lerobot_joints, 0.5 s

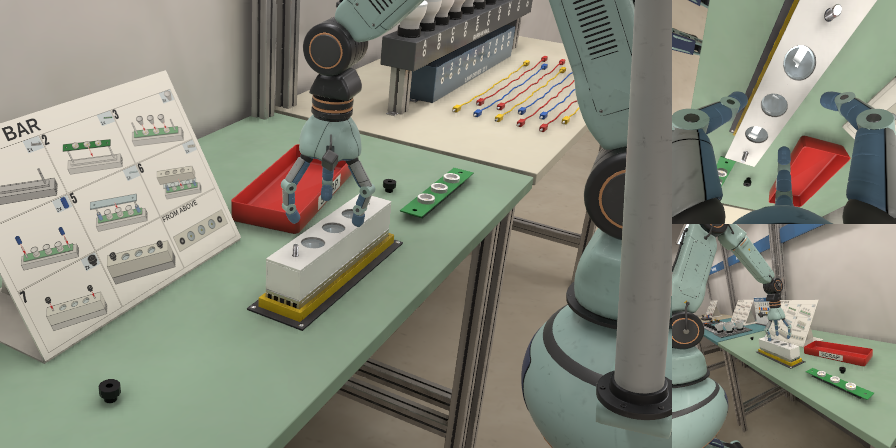R joints -6 11 117 -2 43 8, 396 41 112, 1 0 -100, 100 -1 1, 92, tips 0 -54 147, 47 27 146, -47 27 146. Torso joints 256. Base. Camera -145 1024 647, 42 -79 -45, -87 -49 5
{"j1.pos": -5.9, "j2.pos": 10.8, "j3.pos": 117.1, "j4.pos": -1.5, "j5.pos": 42.8, "j6.pos": 7.7, "grip.pos": 65, "thumb_x.pos": 0.0, "thumb_y.pos": -54.1, "thumb_z.pos": 146.9, "index_x.pos": 46.6, "index_y.pos": 26.8, "index_z.pos": 146.4, "middle_x.pos": -46.5, "middle_y.pos": 27.1, "middle_z.pos": 146.5, "t1.pos": 255.5, "forward.pos": 0.0, "left.pos": 0.0, "turn_left.pos": 0.0}

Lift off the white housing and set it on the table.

{"j1.pos": -5.8, "j2.pos": 15.1, "j3.pos": 118.8, "j4.pos": -1.7, "j5.pos": 37.0, "j6.pos": 7.9, "grip.pos": 65, "thumb_x.pos": 0.0, "thumb_y.pos": -53.5, "thumb_z.pos": 146.8, "index_x.pos": 46.5, "index_y.pos": 26.9, "index_z.pos": 146.3, "middle_x.pos": -46.3, "middle_y.pos": 27.1, "middle_z.pos": 146.4, "t1.pos": 255.5, "forward.pos": -0.1, "left.pos": -0.2, "turn_left.pos": 0.0}
